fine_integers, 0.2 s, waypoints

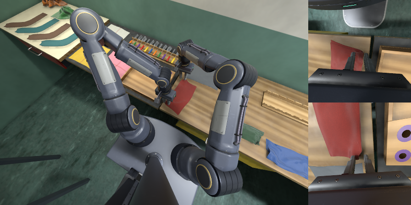R 528 82 853, -1 -21 -98, 6 98 -21, 24. L 302 97 853, -1 -21 -98, 6 98 -21, 24. Base. Head 30 66. Camera 25 31 1464, 35 20 -92, 50 -87 0
52814,8241,85313,-973,-31177,3279,2368,30214,9728,85298,-977,-31146,3270,2355,0,0,0,5187,11540

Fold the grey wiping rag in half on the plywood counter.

53087,8214,87238,-1248,-31187,3111,2368,30759,10202,87237,-709,-31208,3106,2355,14,9,0,5187,11540
